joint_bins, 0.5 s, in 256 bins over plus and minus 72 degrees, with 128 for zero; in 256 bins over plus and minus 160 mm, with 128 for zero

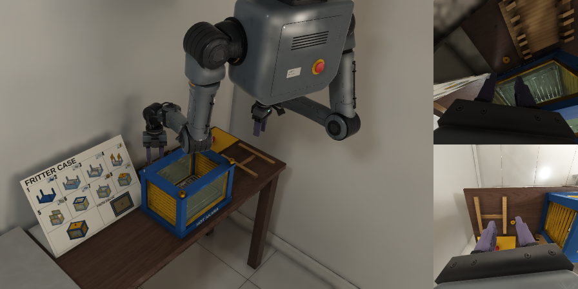R joints -28 2 -5 121 -9 -93 -11, 269 -207 253, 0 0 -100, -42 91 0, 42. L joints 5 -2 -12 75 45 -87 124, 408 221 158, -12 5 -99, -39 -92 0, 40. Torso joints 775. Base. Camera -830 836 1195, 66 -49 -57, -56 -83 7

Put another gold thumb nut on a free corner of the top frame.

144 110 169 118 109 125 63 113 141 119 147 85 106 157 137 109 128 128 128 128
